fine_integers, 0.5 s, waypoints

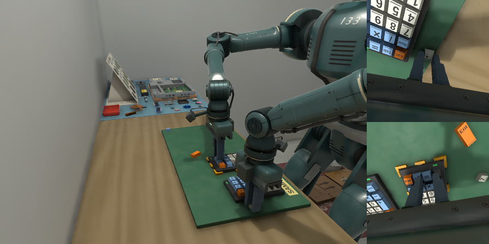R 447 -20 52, -3 0 -100, 0 -100 0, 20. L 445 206 35, 5 1 -100, -18 98 0, 16. Base. Camera 709 652 447, -20 -91 -37, -97 23 -3
44698,-2021,5160,31400,-52,-398,1966,44488,20603,3488,-2721,30738,118,1579,0,0,0

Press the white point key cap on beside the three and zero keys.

45012,-2042,4908,31418,-58,-106,500,44471,20642,5277,-2717,30746,106,1122,12,3,1
